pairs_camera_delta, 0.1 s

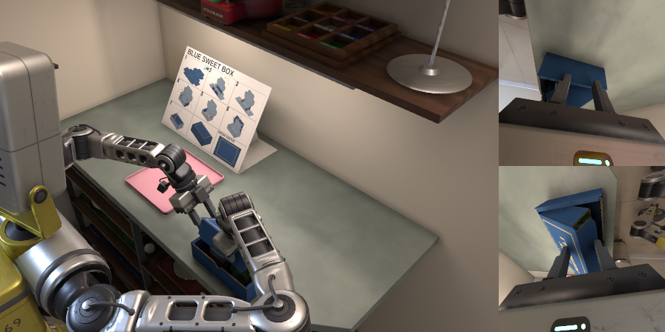R -25 199 1115, 1 53 85, -69 62 -38, 46. L -110 153 1258, 43 83 37, 60 -56 57, 40. Base. Camera 983, 0 -78 -63

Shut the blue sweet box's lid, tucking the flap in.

R: position x=-2 y=+18 z=+11 rotation rx=+4.5 ry=+2.8 rz=-3.5 grip=-1 | L: position x=+0 y=+2 z=+2 rotation rx=+0.4 ry=+0.1 rz=+0.0 grip=+1 | base forward=+0 left=+0 turn_left=+0.0
